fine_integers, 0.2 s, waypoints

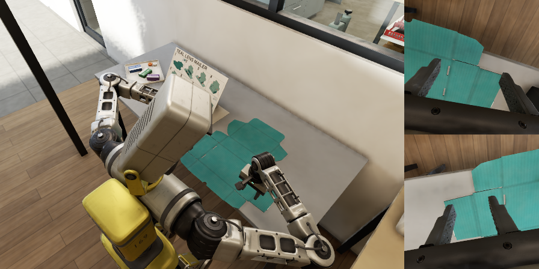R 355 -183 909, 0 7 -100, 1 100 7, 50. L 356 189 916, 0 -5 -100, 1 100 -5, 89. Base. Camera -140 -371 1791, 50 45 -74, 67 -74 0
35526,-18319,90935,-145,-31380,-1102,5031,35627,18866,91642,-217,-31392,842,8930,0,0,0

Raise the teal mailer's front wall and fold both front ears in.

35452,-16134,86513,6,-31389,-1094,5031,36541,18880,86763,-84,-31408,822,6489,5,4,-1
